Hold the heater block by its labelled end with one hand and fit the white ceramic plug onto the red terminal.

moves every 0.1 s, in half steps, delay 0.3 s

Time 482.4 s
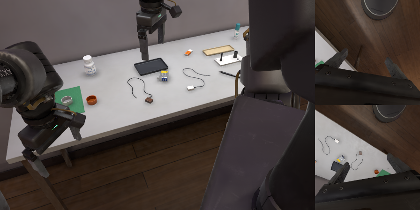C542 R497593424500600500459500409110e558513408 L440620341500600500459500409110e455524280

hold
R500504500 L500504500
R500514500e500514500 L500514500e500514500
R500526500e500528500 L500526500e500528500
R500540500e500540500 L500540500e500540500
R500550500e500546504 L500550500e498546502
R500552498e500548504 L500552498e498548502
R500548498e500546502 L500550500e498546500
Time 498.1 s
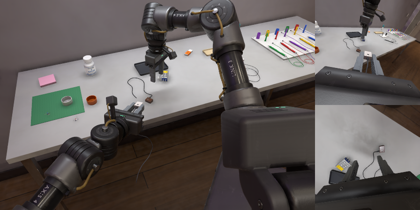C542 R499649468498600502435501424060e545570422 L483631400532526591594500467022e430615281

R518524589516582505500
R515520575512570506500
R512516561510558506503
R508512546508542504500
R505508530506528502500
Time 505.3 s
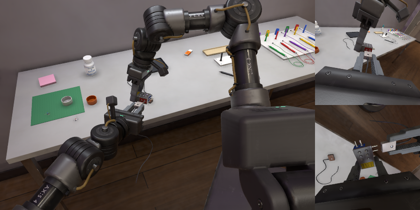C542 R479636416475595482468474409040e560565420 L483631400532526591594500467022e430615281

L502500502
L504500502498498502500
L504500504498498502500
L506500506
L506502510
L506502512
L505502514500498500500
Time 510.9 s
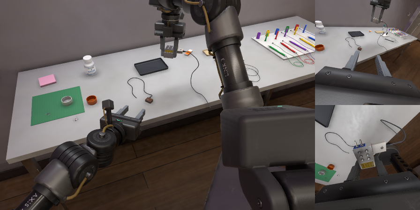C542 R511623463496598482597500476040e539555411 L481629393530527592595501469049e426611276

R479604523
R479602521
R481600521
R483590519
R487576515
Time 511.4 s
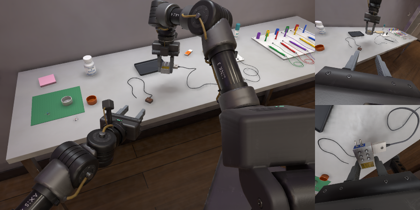C542 R506649470497598483598499480040e539570421 L481628393530527592595501469049e426611276

R492556510
R496538504
R498522500
R498512498
hold
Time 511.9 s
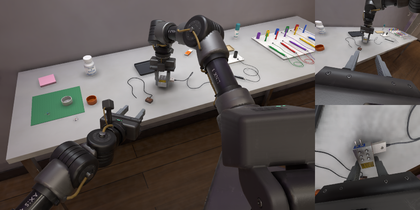C542 R504667474497598483598500479040e537582426 L481629393530527592595501469049e426611276

R500500498
hold
hold
R500498500
R500500500500500500516
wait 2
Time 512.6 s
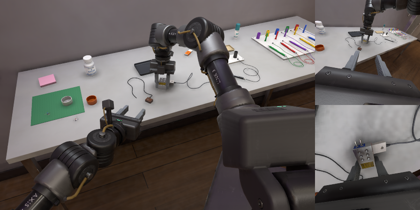C542 R503669474496598483598500479040e537583427 L481629393530527592595501469049e426611276

hold
R500498500
R500492500
R500482500
R502462500
R504444498
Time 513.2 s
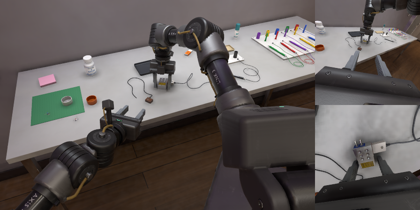C542 R503669474496598483598500479056e537583427 L481629393530527592595501469049e426611276

R506426496
R508414492
R508416490
R510426490
R508448492
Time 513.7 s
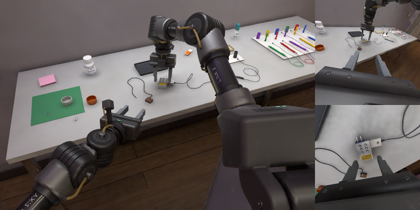C542 R504656473496598483598500479056e536574423 L481629393530527592595501469049e426611276

R504468494
R502486498
hold
hold
R500500498
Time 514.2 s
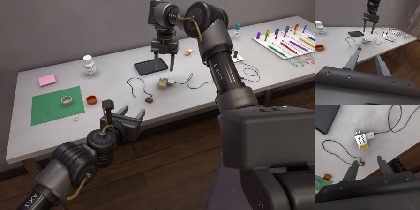C542 R506642472496599483598500479056e536568419 L482628393530527592595501469049e426611276

hold
hold
hold
hold
hold
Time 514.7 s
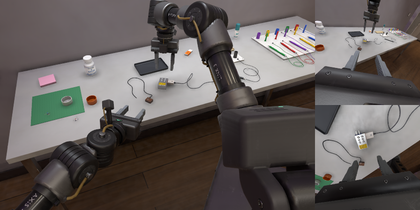C542 R506642472496598483598500479056e536568419 L482628393530527592595501469049e426611276

hold
hold
hold
hold
hold
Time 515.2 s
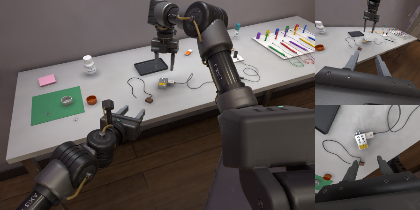C542 R506642472496598483598500479056e536568419 L481628393530527592595501469049e426611276

done
